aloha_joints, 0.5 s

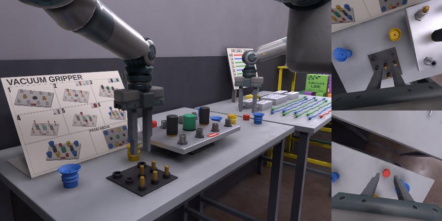R joints 69 72 -92 108 -104 70 -65, 490 -472 55, 0 0 -100, -98 -21 0, 52. L joints 85 64 -114 132 68 -70 64, 413 320 80, 0 0 -100, -15 -99 0, 30. Torso joints 819. Base. Camera -118 797 340, 66 -72 -21, -74 -68 0
[1.488, 1.112, -1.996, 2.300, 1.189, -1.229, 1.118, 0.24, 1.198, 1.265, -1.614, 1.876, -1.807, 1.229, -1.132, 0.41, 0.819, 0.000, 0.000, 0.000]

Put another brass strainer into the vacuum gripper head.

[1.437, 1.145, -1.997, 2.300, 1.141, -1.208, 1.246, 0.24, 1.198, 1.264, -1.614, 1.876, -1.808, 1.229, -1.131, 0.41, 0.819, 0.000, 0.000, 0.000]
